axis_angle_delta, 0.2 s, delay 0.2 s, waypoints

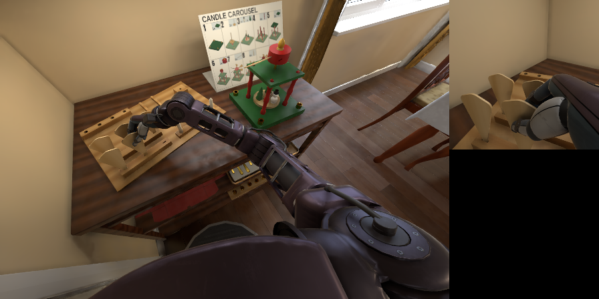R 450 197 103, -38 59 -71, 78 61 9, 0, tips 13 34 105, 17 47 106, 3 45 105, -11 42 102, -23 43 92. Base. Camera 120 -16 484, 53 -12 -84, -22 -98 0

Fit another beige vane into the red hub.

position: 0.1 0.0 2.6; gripper: 0.0; thumb: 0.0 0.8 -0.2; index: 0.0 -0.5 -0.2; middle: 0.0 -0.4 -0.1; ring: 0.0 0.0 0.0; little: 0.0 -0.1 -0.1
